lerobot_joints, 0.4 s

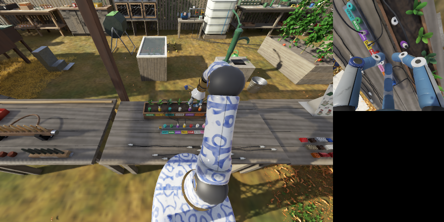R joints 2 33 -10 92 20 56 33, 563 -42 225, 5 18 -98, 57 -81 -12, 17, tips 0 -17 147, 14 8 146, -15 8 147. Torso joints 587. Base. Head 0 51. Camera 16 150 826, 63 0 -78, 0 -100 0
{"j1.pos": 2.5, "j2.pos": 33.4, "j3.pos": -10.4, "j4.pos": 92.4, "j5.pos": 20.0, "j6.pos": 55.6, "j7.pos": 32.8, "grip.pos": 12, "thumb_x.pos": 0.0, "thumb_y.pos": -17.0, "thumb_z.pos": 146.9, "index_x.pos": 14.2, "index_y.pos": 8.4, "index_z.pos": 146.2, "middle_x.pos": -14.7, "middle_y.pos": 8.0, "middle_z.pos": 147.0, "t1.pos": 587.5, "forward.pos": 0.0, "left.pos": 0.0, "turn_left.pos": 0.0, "pan.pos": -0.3, "tilt.pos": 51.1}

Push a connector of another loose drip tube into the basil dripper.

{"j1.pos": 0.1, "j2.pos": 22.5, "j3.pos": -4.9, "j4.pos": 112.6, "j5.pos": 35.5, "j6.pos": 45.7, "j7.pos": 39.9, "grip.pos": 12, "thumb_x.pos": 0.0, "thumb_y.pos": -17.5, "thumb_z.pos": 146.6, "index_x.pos": 14.3, "index_y.pos": 8.3, "index_z.pos": 146.2, "middle_x.pos": -14.6, "middle_y.pos": 7.9, "middle_z.pos": 147.0, "t1.pos": 587.5, "forward.pos": -0.2, "left.pos": 0.0, "turn_left.pos": 0.0, "pan.pos": -0.2, "tilt.pos": 51.1}
